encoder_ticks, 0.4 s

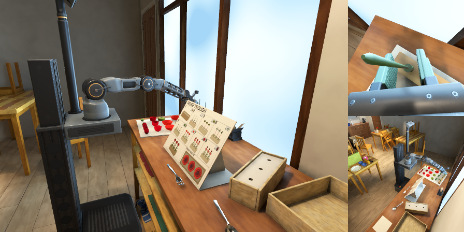R joints -9 82 34 47 24 121, 807 176 95, 65 40 -65, 52 -85 0, 36. Torso joints 577. Base. Camera 30 -1220 500, 38 88 -28, 92 -39 0
1944,2976,2440,2584,2316,3421,36,577,0,0,2048

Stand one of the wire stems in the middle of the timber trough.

1942,3034,2345,2534,2340,3476,36,577,0,0,2048
